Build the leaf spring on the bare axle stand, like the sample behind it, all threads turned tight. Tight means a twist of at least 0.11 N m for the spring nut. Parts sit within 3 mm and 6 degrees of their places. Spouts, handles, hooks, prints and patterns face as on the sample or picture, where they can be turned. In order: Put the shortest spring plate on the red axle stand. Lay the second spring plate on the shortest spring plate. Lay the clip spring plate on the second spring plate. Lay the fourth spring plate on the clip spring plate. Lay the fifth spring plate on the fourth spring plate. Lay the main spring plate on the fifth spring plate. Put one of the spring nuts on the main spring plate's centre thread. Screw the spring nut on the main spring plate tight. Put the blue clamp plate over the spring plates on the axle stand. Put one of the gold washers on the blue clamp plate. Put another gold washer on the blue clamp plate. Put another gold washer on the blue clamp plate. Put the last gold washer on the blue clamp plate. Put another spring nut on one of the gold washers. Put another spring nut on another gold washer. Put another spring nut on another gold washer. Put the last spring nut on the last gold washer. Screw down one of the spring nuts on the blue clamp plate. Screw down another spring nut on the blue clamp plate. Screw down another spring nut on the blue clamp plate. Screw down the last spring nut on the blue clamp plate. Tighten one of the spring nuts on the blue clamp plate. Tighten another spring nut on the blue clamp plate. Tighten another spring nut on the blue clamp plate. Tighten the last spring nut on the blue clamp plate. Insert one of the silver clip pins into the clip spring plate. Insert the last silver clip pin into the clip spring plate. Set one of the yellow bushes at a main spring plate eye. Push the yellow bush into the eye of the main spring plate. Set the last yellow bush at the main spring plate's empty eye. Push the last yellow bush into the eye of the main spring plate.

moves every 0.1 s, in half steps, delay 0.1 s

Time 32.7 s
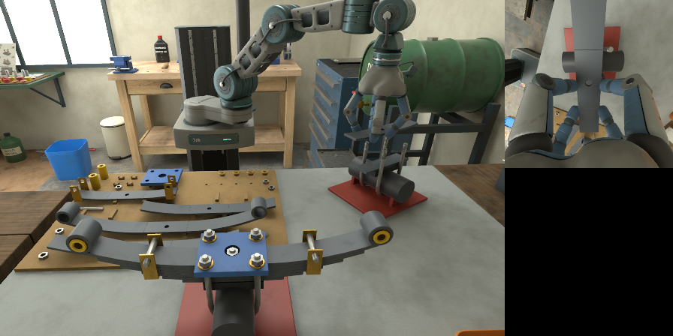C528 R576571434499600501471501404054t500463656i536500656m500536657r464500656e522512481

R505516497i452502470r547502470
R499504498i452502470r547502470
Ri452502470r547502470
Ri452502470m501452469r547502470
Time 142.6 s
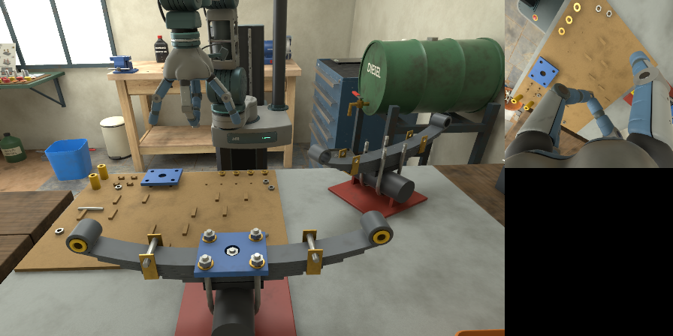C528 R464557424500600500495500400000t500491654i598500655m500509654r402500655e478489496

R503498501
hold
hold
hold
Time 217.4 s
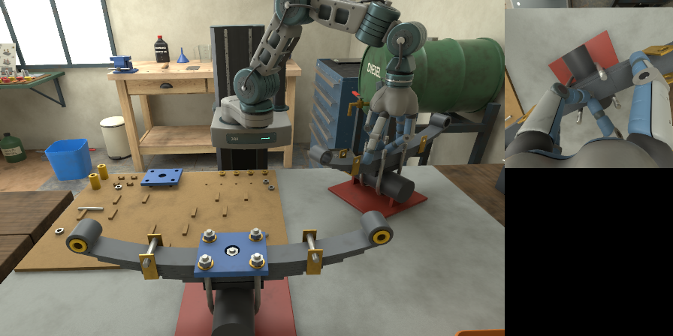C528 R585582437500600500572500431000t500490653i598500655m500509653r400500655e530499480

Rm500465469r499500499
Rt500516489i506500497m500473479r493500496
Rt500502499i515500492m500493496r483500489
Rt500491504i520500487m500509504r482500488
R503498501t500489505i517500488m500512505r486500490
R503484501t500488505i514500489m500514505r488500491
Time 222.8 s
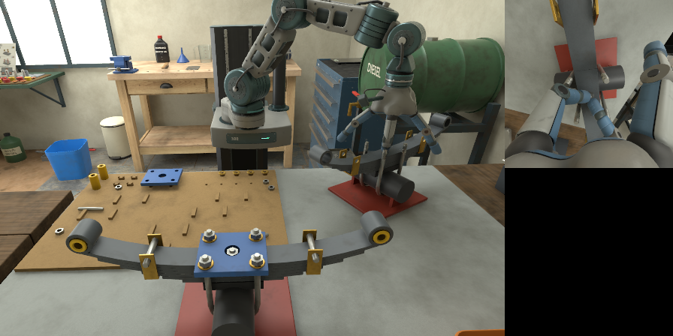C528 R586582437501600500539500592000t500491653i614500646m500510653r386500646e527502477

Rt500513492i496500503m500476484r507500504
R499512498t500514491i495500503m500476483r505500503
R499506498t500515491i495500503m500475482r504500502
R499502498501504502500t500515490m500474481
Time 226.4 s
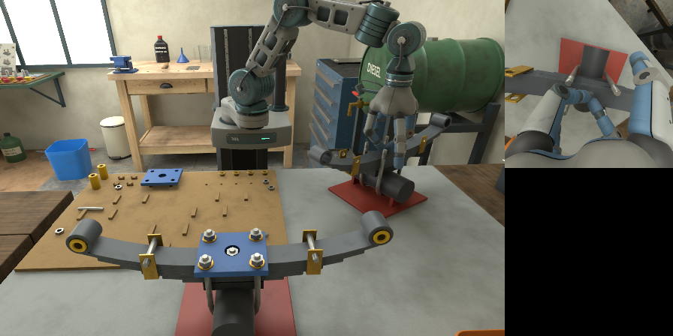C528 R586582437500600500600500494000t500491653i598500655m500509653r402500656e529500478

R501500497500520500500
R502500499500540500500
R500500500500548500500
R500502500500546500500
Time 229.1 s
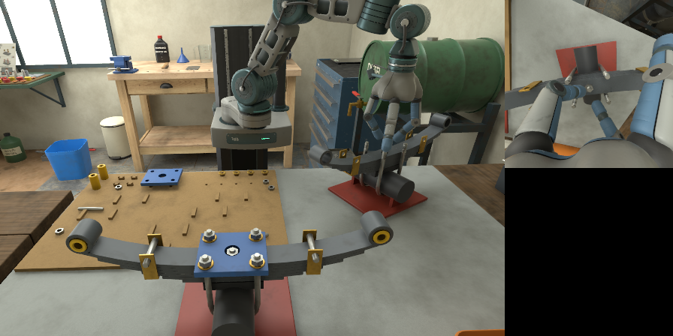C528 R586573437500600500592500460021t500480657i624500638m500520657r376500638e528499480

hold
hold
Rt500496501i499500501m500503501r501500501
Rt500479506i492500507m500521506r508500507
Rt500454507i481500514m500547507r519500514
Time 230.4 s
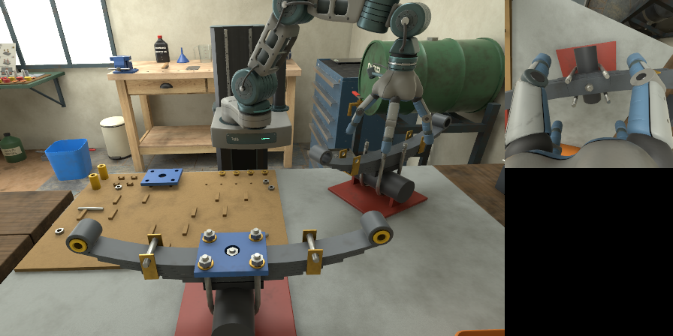C528 R586573437500600500592500460160t500407658i594500657m500593658r407500658e528499480

R491474504500498500500t500511500i489500500m500489500r511500500
R473460510500496500500t500511499i490500499m500489499r510500499
R446464520500494500500t500511500i489500500m500488500r511500500
R422482531500492500500t500510500i489500500m500489500r511500500
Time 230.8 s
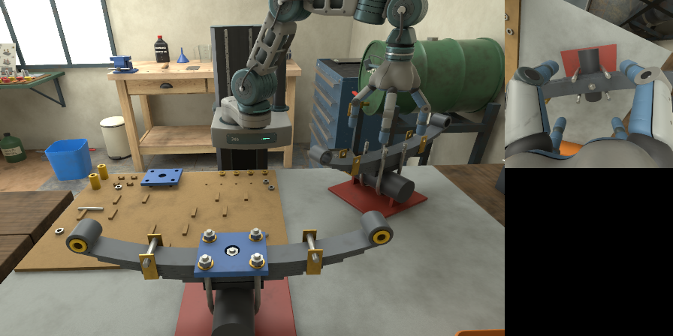C528 R582567438500600500592500462136t500423658i579500658m500578658r422500658e526497482

R405500537501490502500t500508501i485500501m500485501r514500501
R400510541503490501500t500502500i497500500m500497500r503500500
R401516538503492501500t500510500i485500500m500484500r514500500
R397520533501494502500t500499499i503500499m500503499r497500499
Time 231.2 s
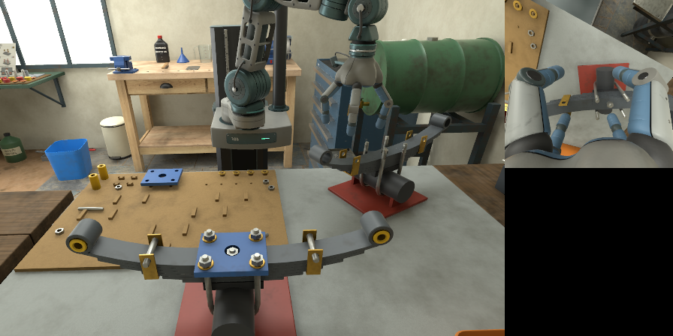C528 R562567446500600500595500468116t500432658i567500658m500566658r433500658e508491489

R397520528501492502500r497500499
R396520524501492502500
R396520519501492502500m500505500
R395520515501492502500
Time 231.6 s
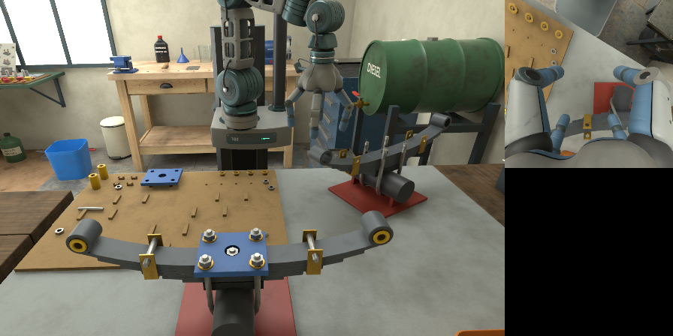C528 R540572452500600500596500473118t500431657i569500657m500568657r432500657e489489498

R393520512500492500500
R393520507500494500500
R393520504501494502500
R395520503501492502500
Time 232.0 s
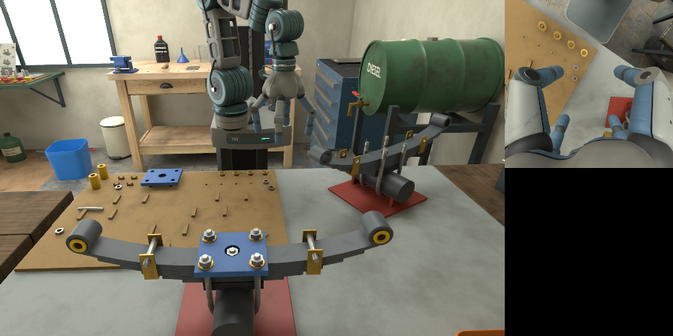C528 R517576455501600499598499479120t500431657i569500657m500570657r431500657e474490507

R395522503501492502500
R392522503501492502500
R394520502501492502500
R394520502501494502500e465496523
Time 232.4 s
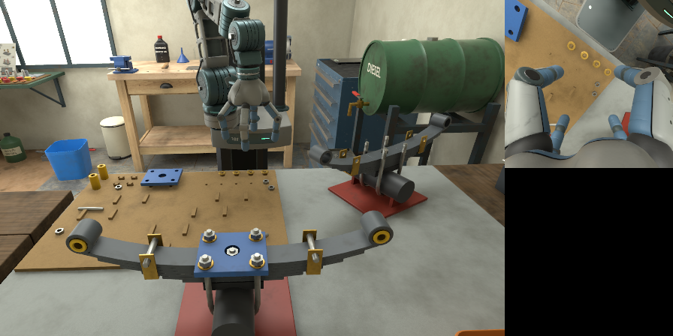C528 R494581456501600500599499485120t500431657i569500657m500570657r431500657e464491515

R395520503500494500500e458492515
R392522503498492501500e457490511
R394522502498492501500e466492510
R395520503499494503500e478496507
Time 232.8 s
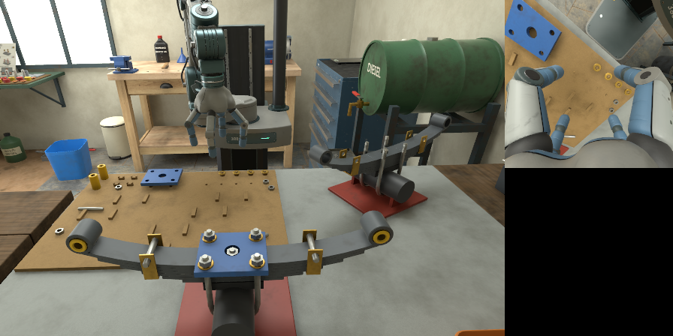C528 R471585456501600500600499491120t500431657i569500657m500570657r431500657e456490519

R395520503501494502500
R394520502500492500500
R394522502498492501500
R397524502498494501500
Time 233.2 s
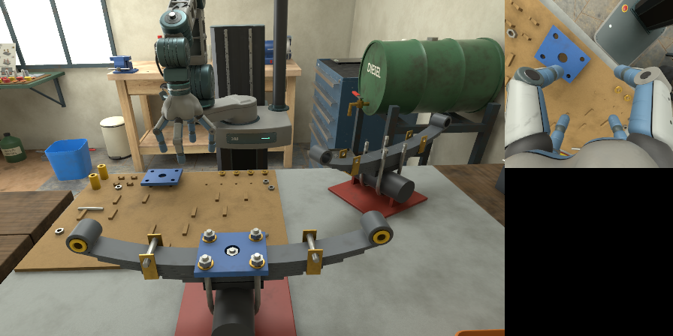C528 R448590457501600501600499497120t500431657i569500657m500570657r431500657e452489519

R410528501499494503500
R429532501499494503500
R455530500499496503500
R479522501498498501500
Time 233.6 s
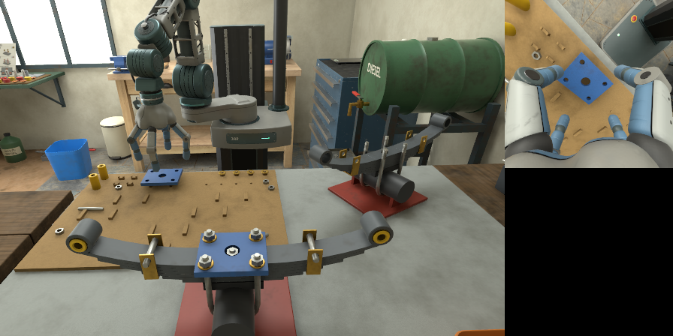C528 R430596458501600501600499501120t500431657i569500657m500570657r431500657e447489514

R496514500
hold
hold
hold
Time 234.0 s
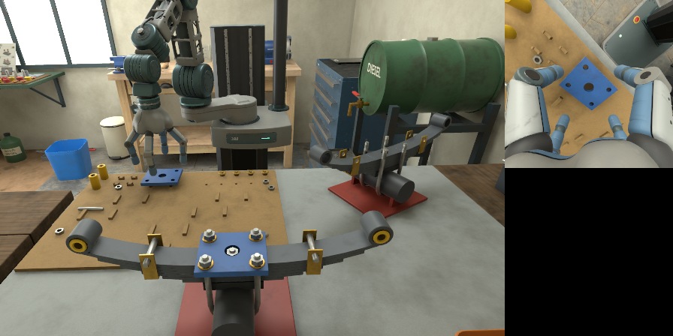C528 R429599458500600500600500502120t500431657i569500657m500570657r431500657e445489512

hold
hold
R501516497
R502534496
R502544496
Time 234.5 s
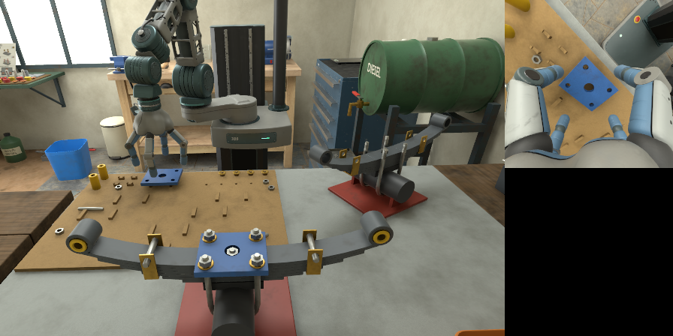C528 R429601457500600500600500502120t500431657i569500657m500570657r431500657e445490511

R502544499
R501538502
R500528500
R500514500
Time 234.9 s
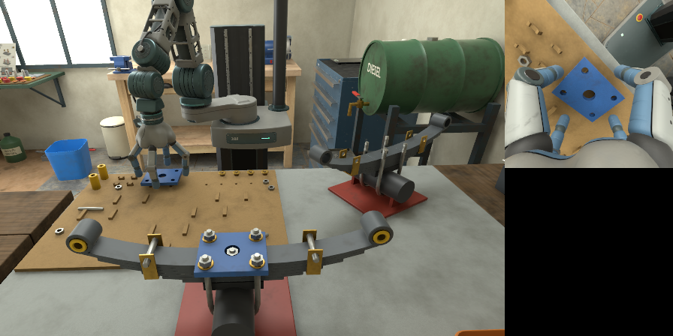C528 R430610457500600500600500502120t500431657i569500657m500570657r431500657e443491504

hold
hold
hold
Rt500506500i494500500m500495500r506500500
hold
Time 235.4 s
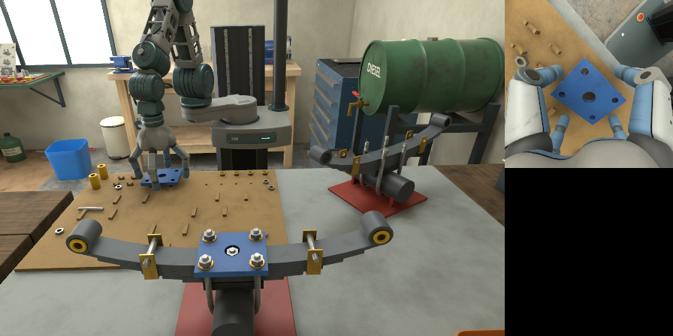C528 R430611457500600500600500502120t500431657i569500657m500570657r431500657e443491503

Rm500495500
Rt500505500i494500500m500495500r505500500
Rt500505500i494500500m500495500r505500500
Rt500501500m500495500r505500500
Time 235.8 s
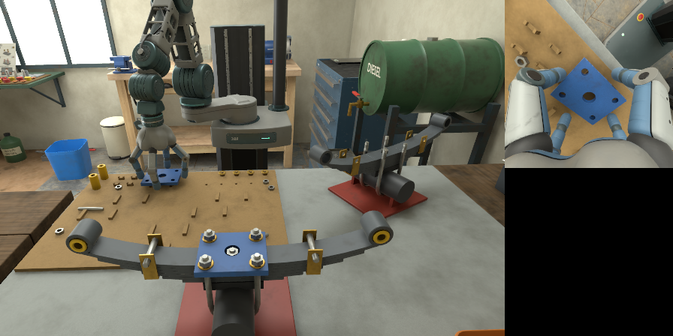C528 R429611457500600500600500502109t500437657i563500657m500565657r437500657e443491503

R500500500500498500500t500499500i495500500m500495500r505500500
Ri495500500m500499500r505500500
R500500500i495500500m500501500r505500500
Ri495500500m500501500r505500500
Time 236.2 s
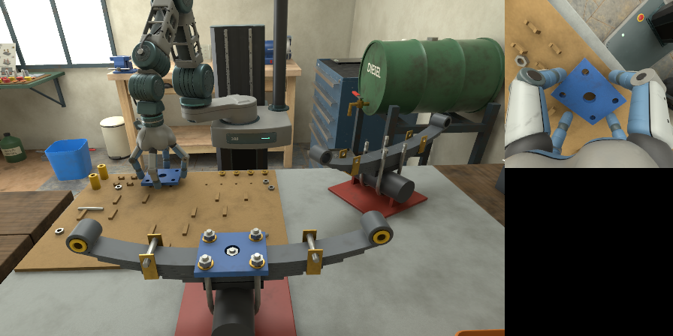C528 R430611457500600500600500503106t500437657i557500657m500562657r442500657e443491503

Ri495500500r505500500
Ri495500500r505500500
Ri501500500r505500500
Ri501500500r505500500
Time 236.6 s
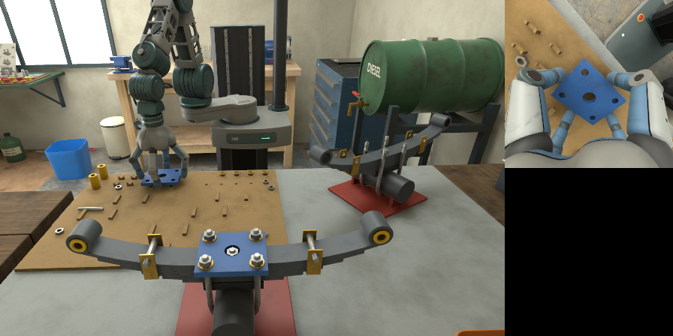C528 R429611457500600500600500503107t500437657i553500657m500563657r448500657e443491503

Rt500505500i493500499m500493500r506500499
Rt500516499i477500496m500477498r521500496
Rt500525497i463500490m500462493r535500489
Rt500528495i459500487m500458490r540500486
Ri460500486
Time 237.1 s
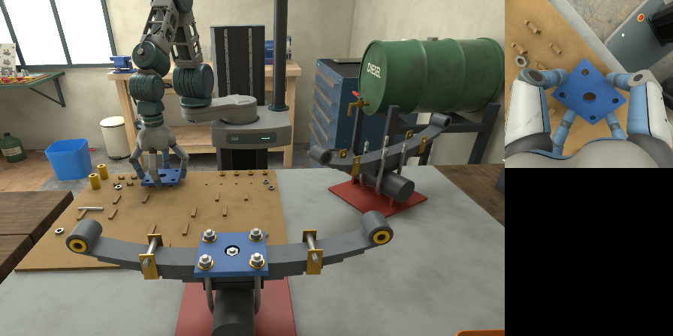C528 R429611457500600500600500503101t500440657i552500657m500560658r451500657e443491503

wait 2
R500492500
R500484500
R500474500
R500472500
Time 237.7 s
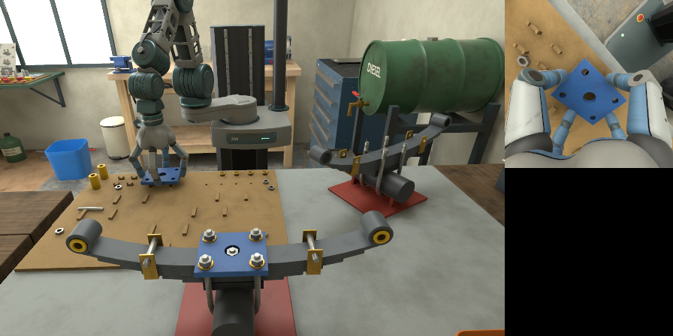C528 R429609457500600500600500503101t500440657i552500657m500560658r451500657e443491504

R500476500
hold
hold
hold
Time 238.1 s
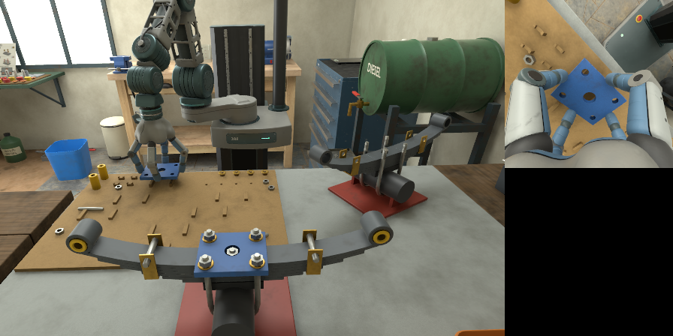C528 R429606457500600500600500503101t500440657i552500657m500560658r451500657e444490507

R509492499
R519490497
R542484495500496500500
R564478492500494500500
R583470489500492500500
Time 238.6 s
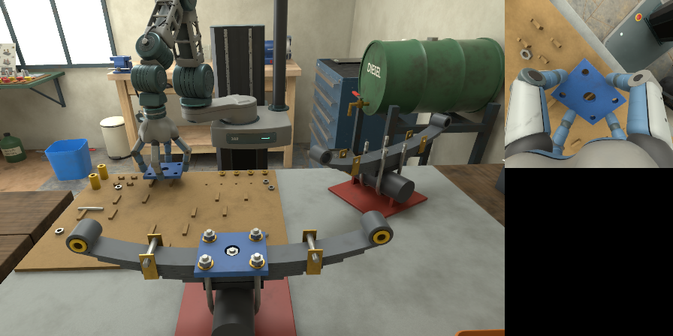C528 R436604456500600500600500504101t500440657i552500657m500560658r451500657e448490508

R595466489502492499500e520498513
R602466489502492499500e516498511
R604466488500490500500e519498504
R606464487500490500500e522500498
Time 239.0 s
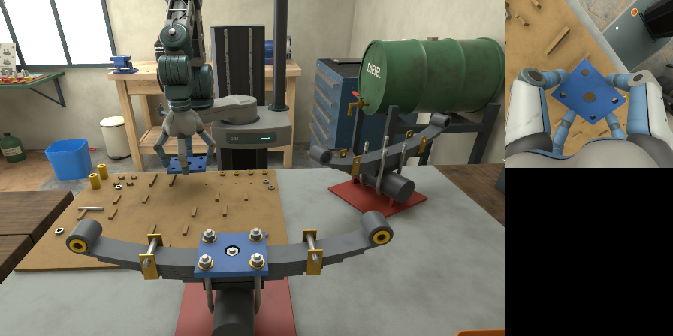C528 R453599454500600500600500509101t500440657i552500657m500560658r451500657e451489510

R606464487502490499500
R604464488501490497500
R606464487499490498500
R604466488500490500500
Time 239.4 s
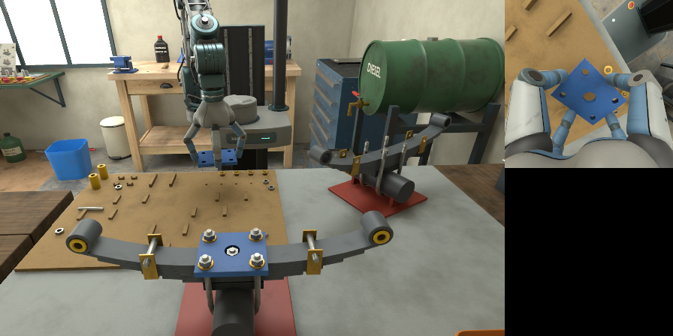C528 R476592451500600501599500516101t500440657i552500657m500560658r451500657e456489509

R604466488500490500500
R603466486501492497500
R606464487501492497500
R604464488500490500500
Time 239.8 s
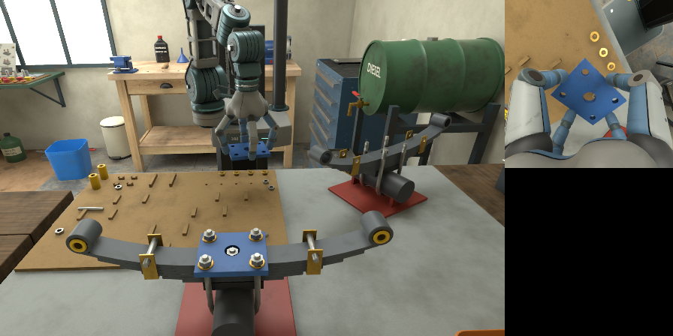C528 R498585448500600500597500523101t500440657i552500657m500560658r451500657e464489503

R604464488500490500500m499459490
R603464486499490498500m499459490
R603466486499490498500m499459490
R604466488499490498500m499459490
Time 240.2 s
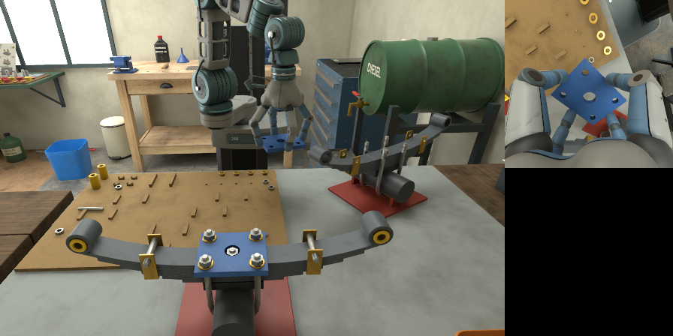C528 R521578445500600500595500530101t500440657i552500657m500560658r451500657e475489495

R606464487502492499500m499459490
R604464488502492499500m499459490
R603466486499490498500m499459490
R604464488499490498500m498459490
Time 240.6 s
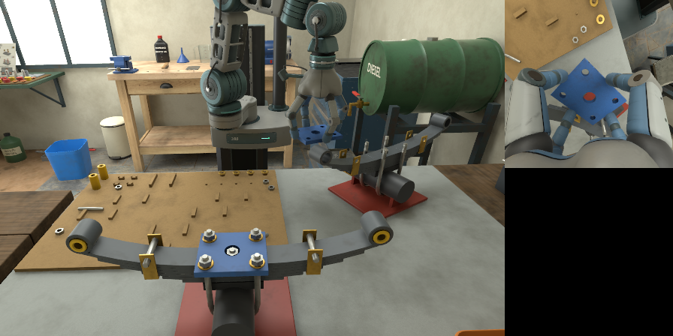C528 R543571442500600501593500536101t500440657i552500657m500560658r451500657e490491487

R604464488499490498500m498459490
R604466488499492498500m498459490
R604470488499492498500m498459490
R601486487499490498500m498459490
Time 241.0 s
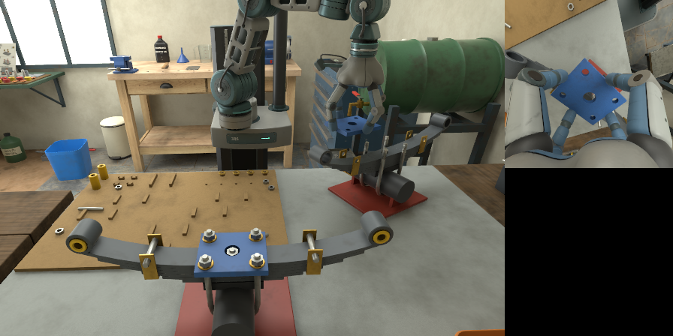C528 R566564439500600501591500542101t500440657i552500657m500560658r451500657e508495481

R592510488499492498500m498459490
R562536493499494498500m498459490
R529550498m498459490
R506540498m498459490
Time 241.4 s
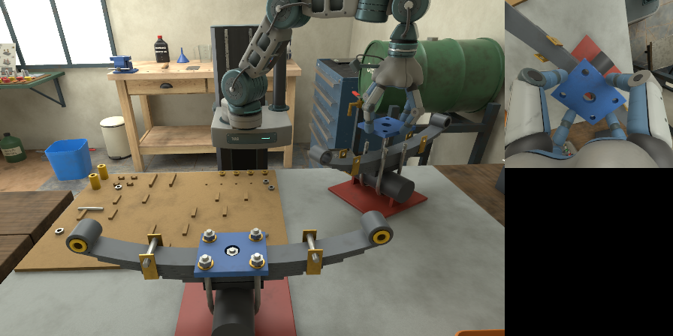C528 R585567437500600501588500548101t500440657i552500657m500560658r451500657e525502476

R499520498m498459490
R500504500m498459490r538501486
R498498501m498459490r538501486
Rm498459490r538501486
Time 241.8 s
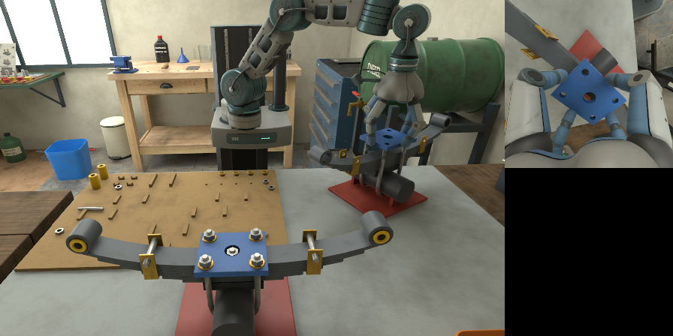C528 R586574436500600501588499548101t500440657i552500657m500560658r451500657e526503476

Rm498459490r538501486
Rm498459490r538501486
Rm498459490r538501486
Rm498459490r538501486
Rm498459490r538501486
Ri460501487m498459490r538501486
R499502503i460501487m498459490r538501486
R499508506i460501487m498459490r538501486
